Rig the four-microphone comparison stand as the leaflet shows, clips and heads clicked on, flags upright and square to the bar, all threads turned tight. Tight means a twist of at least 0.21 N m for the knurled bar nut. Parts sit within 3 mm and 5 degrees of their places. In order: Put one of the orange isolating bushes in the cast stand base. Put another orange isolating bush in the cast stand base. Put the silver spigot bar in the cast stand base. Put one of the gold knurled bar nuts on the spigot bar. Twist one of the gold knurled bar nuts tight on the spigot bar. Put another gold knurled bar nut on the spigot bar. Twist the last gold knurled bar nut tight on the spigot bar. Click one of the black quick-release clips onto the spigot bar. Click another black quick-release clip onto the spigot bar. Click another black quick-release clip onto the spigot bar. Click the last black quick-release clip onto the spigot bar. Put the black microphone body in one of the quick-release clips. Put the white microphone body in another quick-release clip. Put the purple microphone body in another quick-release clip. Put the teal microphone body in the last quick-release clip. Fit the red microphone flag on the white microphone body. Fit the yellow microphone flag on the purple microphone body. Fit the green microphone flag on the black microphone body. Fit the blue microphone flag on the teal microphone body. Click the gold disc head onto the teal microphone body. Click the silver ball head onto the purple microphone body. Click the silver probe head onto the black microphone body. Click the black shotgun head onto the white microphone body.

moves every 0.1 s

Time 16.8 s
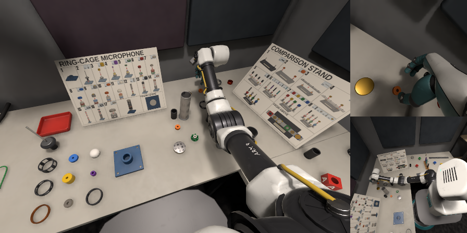C552 R537628416500600499479501598046t515516624i524577625m506577625r490540566l479539560e540596314 E482548

R509512507501497500500t500502500i500499500m501499500r500500499
Rt500505500i500497500m500497500
Rt500499500i500501500m500500501r500500501
Ri500501500
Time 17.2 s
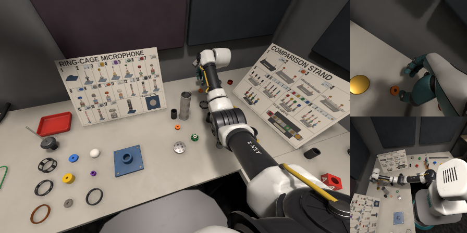C552 R539631418500600500478500597041t515519624i524575625m506575626r490540566l479539559e541594316 E482548

Rm500501500
R500503497
R501513496
R502522494
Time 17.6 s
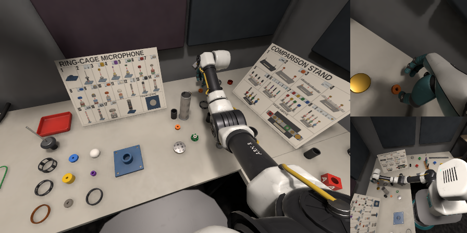C552 R539634417500600500478500597044t515517624i524576625m506576625r490540567l479539559e542595315 E482548

R502526494
R502526495
R501523497
R500516498
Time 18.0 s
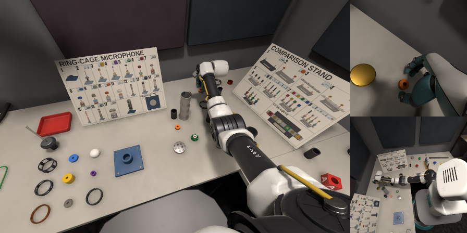C552 R540644416500600500478500597044t515517624i524576625m506576625r490540567l479539559e542598313 E482548

R499507498
hold
hold
hold
Rt500505500i500495500m500495500
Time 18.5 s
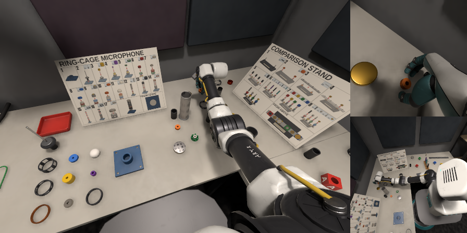C552 R540646416500600500478500597044t515517624i524576625m506576625r490540567l479539559e542598313 E482548

hold
Rm500495500
Rt500504500i500496500m500495500
Ri500496500m500495500
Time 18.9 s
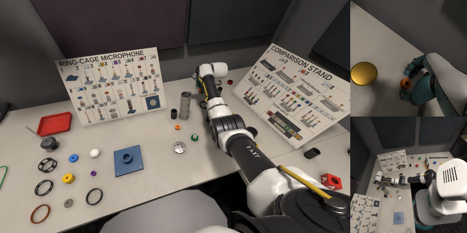C552 R540646416500600500478500597032t515523624i524570625m506569625r490540567l479539559e542598313 E482548

Rt500503500i500496500m500495500
Rt500503500i500496500m500495500
Rt500503500i500496500m500495500
Rt500503500i500496500m500495500
